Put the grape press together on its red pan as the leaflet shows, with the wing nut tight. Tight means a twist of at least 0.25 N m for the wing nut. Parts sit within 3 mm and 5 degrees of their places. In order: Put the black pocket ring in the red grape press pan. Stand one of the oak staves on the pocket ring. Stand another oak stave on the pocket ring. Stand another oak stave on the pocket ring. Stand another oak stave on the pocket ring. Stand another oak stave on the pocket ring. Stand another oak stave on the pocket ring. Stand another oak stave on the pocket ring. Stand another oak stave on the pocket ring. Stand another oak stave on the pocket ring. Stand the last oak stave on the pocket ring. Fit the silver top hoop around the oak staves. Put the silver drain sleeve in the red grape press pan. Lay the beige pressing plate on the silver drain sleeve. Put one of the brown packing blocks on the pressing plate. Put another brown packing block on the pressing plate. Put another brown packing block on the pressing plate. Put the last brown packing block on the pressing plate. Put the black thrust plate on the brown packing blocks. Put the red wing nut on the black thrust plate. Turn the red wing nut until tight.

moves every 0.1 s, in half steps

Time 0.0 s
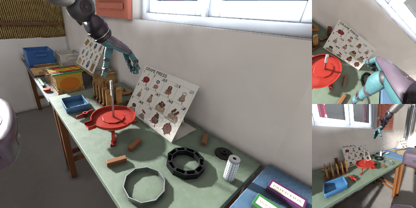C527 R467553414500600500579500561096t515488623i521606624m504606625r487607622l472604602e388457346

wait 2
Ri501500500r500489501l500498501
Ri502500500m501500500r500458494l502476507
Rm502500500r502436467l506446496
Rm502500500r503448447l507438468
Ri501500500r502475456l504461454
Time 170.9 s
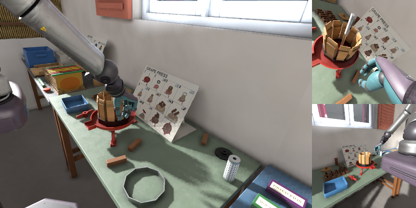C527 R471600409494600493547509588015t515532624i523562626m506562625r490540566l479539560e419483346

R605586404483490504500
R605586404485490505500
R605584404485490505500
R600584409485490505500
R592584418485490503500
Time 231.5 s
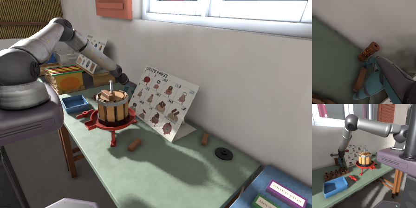C527 R463635532500600500580500560094t515493624i524601625m506602625r490541566l478540559e394526468

R500524498i500490500m500489500
Rt499505500i500496500m500495500
Rt499505500i500497500m500495500
Rt500503500i500501500m500499500
Rt500505501i500497500m500497500
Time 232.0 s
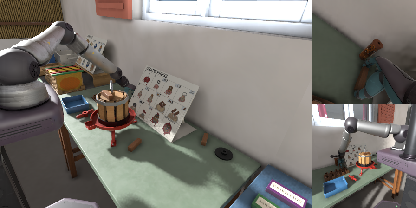C527 R463638533500600500580500559078t515500624i524593626m506593625r490541566l478540559e394528468

Rt500511501i500494500m500494500r500500497l501500498
Rt500517501i500491501m500491500
R500494498l501501497
R500466498t501517500i499491500m500491499r500500497
R500428498l500500498
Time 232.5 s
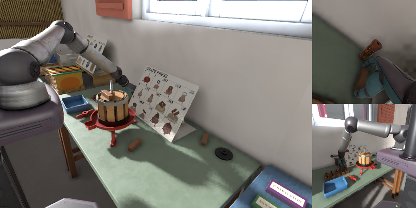C527 R463636533500600500581500559075t515501625i524591626m507591625r490541562l479540556e394528468

R498384498i499492500r500500497l500500498
R499354496r500500497l500500498
R500334492500496500500
R499328485500492500500t500515501i500493501m500493500r499501497l500501498
R497332465500480500500l500501498e507364428
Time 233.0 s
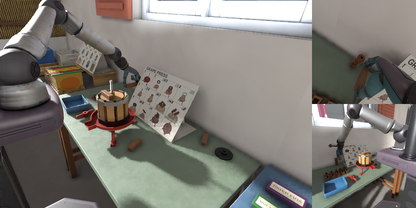C527 R463606532500600500579500561075t515501625i524591626m507591625r490541558l478541553e392507461

R495344438500466500500t500514501l500501498
R493374408498450500500t500516500m500492499r500501499l500501498
R490406387500436502500t501517500i499492500m499491499r500501499
R487438379500428500500e647374340
R487460379500426500500r500501499e645408341
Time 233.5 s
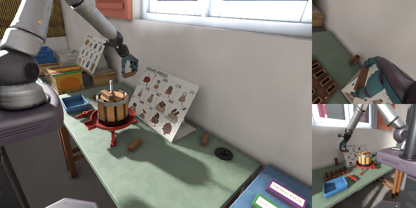C527 R462585512499600500551501586075t515501625i523591626m506591625r490542556l478542551e409477437

R485474380500426498500e626440351
R486484374500424500500e605460363
R486486368502420500500e583472373
R485488360502416502500
R485490353502412502500t500516500
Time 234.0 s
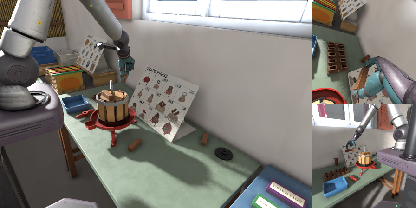C527 R459582486501600499499501600075t515501625i523591626m506591625r490543556l478542551e429468409

R486492348502408502500
R484494347502408502500
R487496360502416502500t499515501i500493501m501493500
R487504381499430504500t499514501i500494501
R492524414497450503500
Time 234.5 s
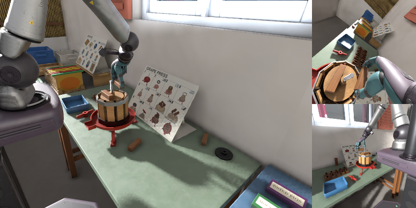C527 R456581459501600501444500583075t514501625i524591626m507592625r490543556l478542551e432465395

R495544446497468503500t501516500i500493500m500492499
R498544473t501517500i500492500m499491499
hold
Ri499492500
hold
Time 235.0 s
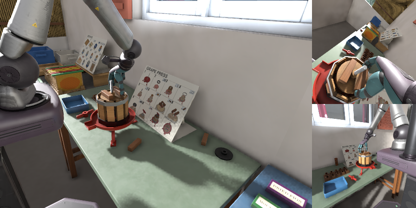C527 R456587454500600500436500577075t514501625i524591626m506591625r490543556l478542551e438468395

hold
Rt501515501i500493501m500492500
Ri500494501m500493500
R498500500t501514501
R498502502t501516500i499492500m500491499
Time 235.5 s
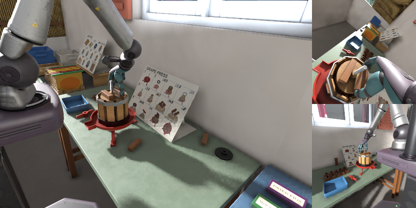C527 R456587454500600500436500577075t515501625i524592626m506592625r490543556l478542551e438468395

Rt501517500
hold
hold
R497506495t501516501m500492500
R495512493500502502500t501512501i500495501m500494500
R495514493t500504500i500498500m500498500
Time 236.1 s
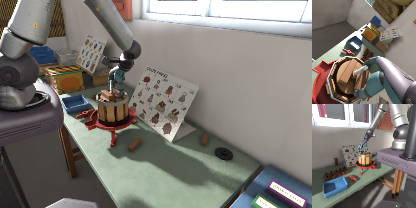C527 R455588454500600500436500577075t515501625i523591626m506591625r490543556l478542551e438468395

R497510495t500499500i500501500m500501500
R498506498500500502500t500497500i500503500m500503500
Rt500497500i500504500m500504500
hold
Ri500502500m500503500r500499502l500499502
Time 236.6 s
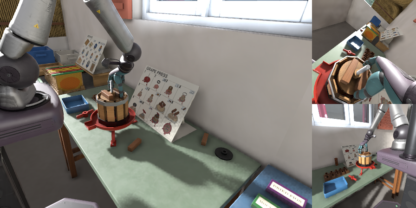C527 R455590453498600499437499577083t515497625i523595626m506595625r490543556l478542551e440469395

Ri500502500r500499504l500499503
Rr500497505l501498506
R500482500t500499500r500499506l500499503
R502452498
R517428498500496500500r500500504l500500502
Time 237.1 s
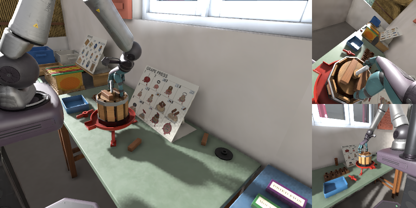C527 R455587454498600499437499577086t515496625i523597626m506597625r490540563l478540556e438468395

R541426492501492504500
R574452487502486509500t500511500i500489500m500488500r500500502l501499504e520512502
R609490481503480513500e573544514
R625528462503474515500t500510500i500489500m500488500r500500501e609568516
R625554433502470517500t500510500i500489500m500488500
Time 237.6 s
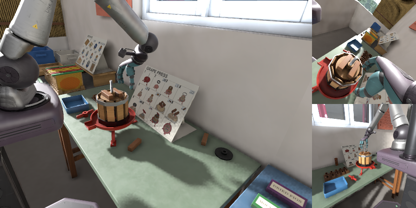C527 R470580451493600501429494570065t515507625i523587626m506586625r490540566l479539560e443472395

R601568401502470517500t500510500i500489500m500488500
R570572376501470516500t500510500i500489500m500488500
R539578375501474515500t500509500i500493500m500494500
R519588392499478512500t500509500i500494500m500495500
R509598422500486508500t500500499i500498499
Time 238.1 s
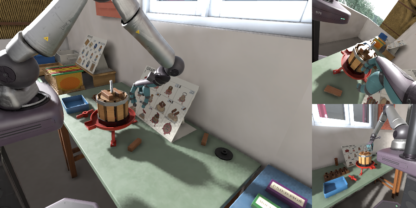C527 R484594429481598500418485555037t515520625i523572626m506571626r490540566l479539560e462487391

R504602452499490504500t501506499i500494499m500494499r500500499l500500499
R502602474t500502499i500498499m500499499r499500500l501500500
R499600487t501510499i500496500m500497499r500500498l500500499e541566511
R499598494t500501501i500501501m500502501r500500501l500500501e538566512
R498596498500500500500t500503500i500499500m500499500r501500500l500500499e536568514
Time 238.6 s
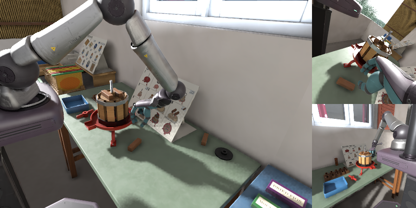C527 R485615423479598498416483552025t516527624i523568625m506567625r490540565l479539559e472500390

R498590500t499497500i500501500m500502500r500500501l500500501
R498584500t500498500
R498566500
R498540500
hold
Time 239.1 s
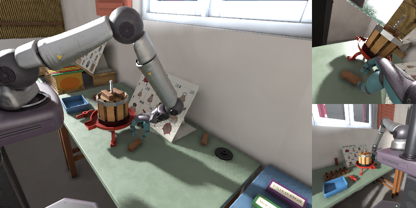C527 R484631423479598498416483552029t515524624i523569625m506569625r490540566l478539560e478512392

hold
R500500500
hold
R500502500
R498514500
R496528499500498500500
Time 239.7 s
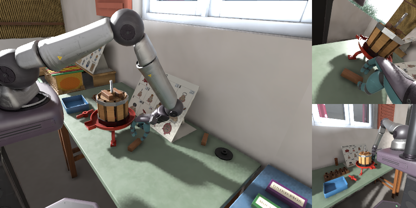C527 R485632423479598498416483552030t515524624i523569625m506569625r490540566l478539560e478513392

R496536499
R498536500t500505500i500496500m500496500
R498526500
Rm500496500
Rt500504500i500496500m500496500
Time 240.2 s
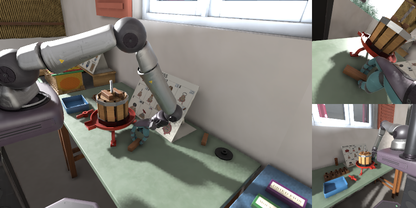C527 R484638423479598498416483551021t515529624i523565625m506565625r490540566l478539560e480518392

Rt500503499i500499500m500499500
Rt500509498i500497499m500497499r500501498l501500498
Rt501515495i499494498m500494497r500500497
Rt501515495i499493498l501500497
R500494500t501515495i499492498m499492497r500500497l501500497
R500468500r500500497
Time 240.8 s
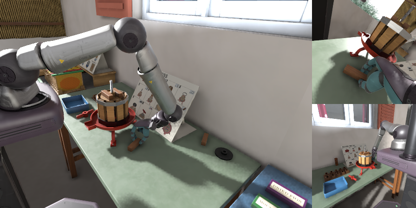C527 R484638423479598498416483551018t515532623i524564625m506564625r490540563l479539557e480518392

R500436500r500500497l501500498
R498396500r500500497l500500498
R496368501e454398494
R490350508500504500500r500501497l500500498e442386494
R482344519500508500500e431384495
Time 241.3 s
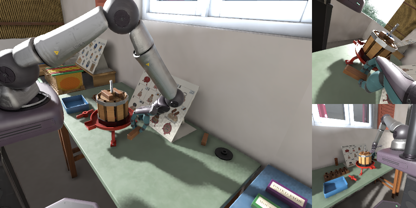C527 R484618423480598498416483551017t515531624i524564625m506564624r490540559l479539554e473502391

R467348532500514502500r500501498l500501498
R451356547500520502500
R435370564500526502500
R422384575500530500500r499501499l500501499
R417400582500534500500
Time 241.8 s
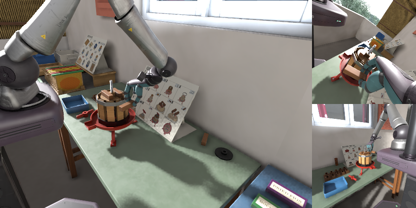C527 R475590433479598501424483563017t515531624i524564625m506564624r490541557l479541552e456480390

R419412581500534500500
R429434571502530502500r500502499l500501499
R445460556502522502500
R464496535502516500500
R479522520
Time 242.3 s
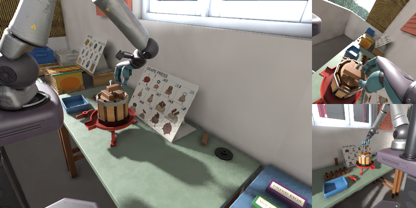C527 R461578447480598505437483576017t515531624i524564625m506564624r490543556l478542551e442470390

R490528508500504500500
hold
hold
hold
hold
R498508500501498504500
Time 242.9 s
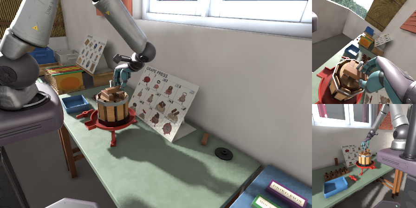C527 R460582448480598505439483577017t515531624i524564625m506564624r490543556l478542550e444471391

R498516502501496506500t501511497i499494498m500495498
R498518502t500504499i500498499m500498499
R498514502499498504500t500499500i500501500m500501500e512510513
Rt500497500i500503500m500503500
R498504500i500503500
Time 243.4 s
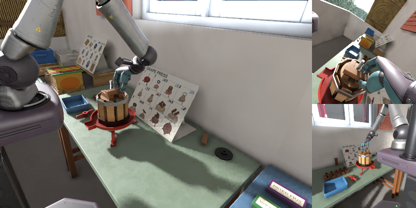C527 R460584449477597505438481576021t515529624i524565625m506565625r490543556l478542550e447473392

Rm500502500
Rt500499500r500499502l500499501
Rt500498500r500498504l500499503
Ri500501500r500496505l501498506
R500484498t500486501i500512501m500513501r500498506l501499504
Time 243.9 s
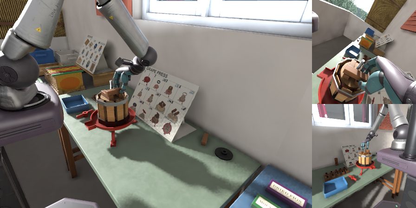C527 R460585449476597505438481576025t515527624i524567625m506567625r490541559l478541553e447474393

R503458497t500475501i500524501m500524501r500500504
R518446483500506498500t500468500i500531500m500526501r500501503l500500502
R538458465500512498500m500523500r500500502
R566482441499522496500r500500502
R594502418497532493500i500503500r500500502l500500502
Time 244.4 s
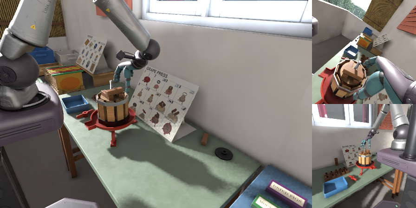C527 R465577445478597506442482579092t515493624i524600625m506600626r490540564l478540557e443470389

R612516399498538491500i500501500
R622522391496542491500
R630524393496544491500l501499501
R636526401494544490500
R645526417494546490500
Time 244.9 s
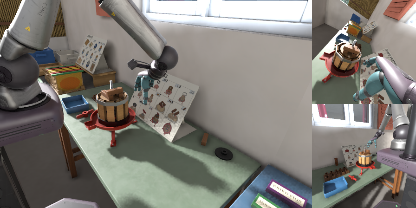C527 R490581425486599509466487593094t515492624i524601625m506601626r490541566l479539559e449474381

R653528435493548492500e554544485
R658528459493548492500e560552499
R663528484491550492500
R663528511491548492500
R663526533491548492500
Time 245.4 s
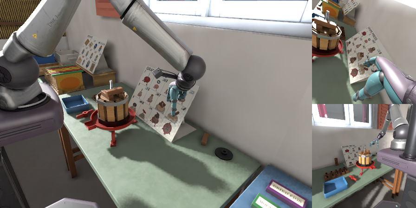C527 R522587416493599507499493600094t515492624i524601625m506601626r490541566l479539559e461484380

R658528553491544492500
R652532562491544492500
R641542565491540492500
R626558562493536494500
R605576553495530495500
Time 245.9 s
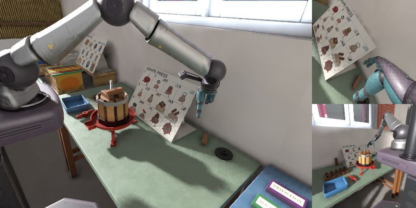C527 R553595426498600502527498596094t515492624i524601625m506601626r490541566l479539559e473502389

R583592543497524495500
R559602531497516495500
R538606523498512498500
R523606515
R510602510e516582512
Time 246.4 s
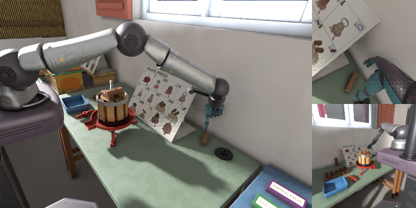C527 R566615432499600500539500592094t515492624i524601625m506601626r490541566l479539559e481523395

R503596505
R500588502
R498568500
R498540500
hold
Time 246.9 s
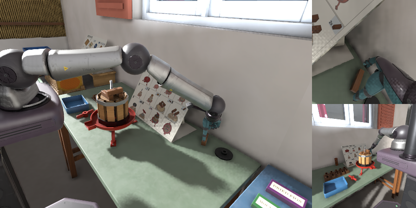C527 R566631433499600500539500592094t515492624i524601625m506601626r490541566l479539559e483536395

hold
hold
R498514500498502498500
R498528500
R496538499
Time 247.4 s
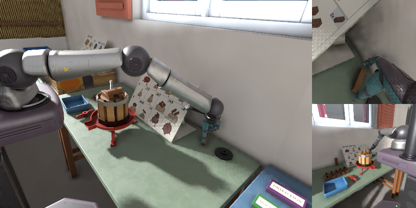C527 R566634433500600500540500592094t515492624i524601625m506601626r490541566l479539559e483537396

R498536500t500506500i500495500m500495499
R498526500m500489499
Rt500506500i500495500m500490500
R498504500t500505500i500495500
Rt500504500i500495500
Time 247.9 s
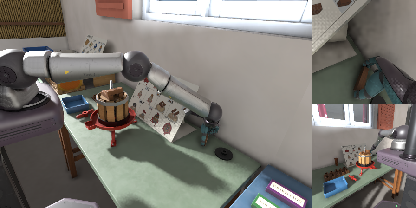C527 R566639433501600500540500592079t515499624i524593625m506592625r490541566l479539559e484542395

Rt500507501i500498501m500497500
Rt500513501i500497501m500493500r500500497l500500498
Rt500517501i499494501m500491499l501500497
R498492500t500517500i499493500m500490499r500500497
R498466500r500500497l501501497
R498432500t501517500i500493500m500489499r500500497
